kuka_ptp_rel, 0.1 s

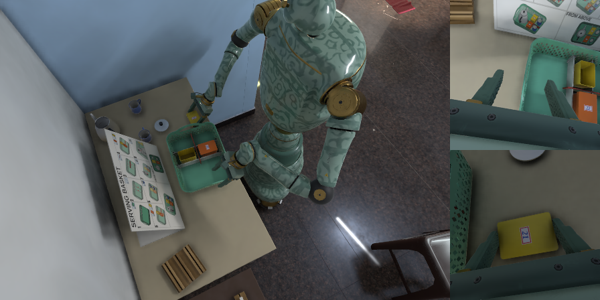R joints 2 38 -38 100 12 -55 -110, 415 -269 16, 63 -1 -77, -2 -100 0, 87. L joints 44 41 -69 115 41 -85 -92, 482 149 177, 63 -10 -77, -15 -99 1, 68. Torso joints 430. Base. Camera 658 540 1310, -21 -39 -90, -88 47 0

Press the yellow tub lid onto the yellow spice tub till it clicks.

R: GRIP(75.3)
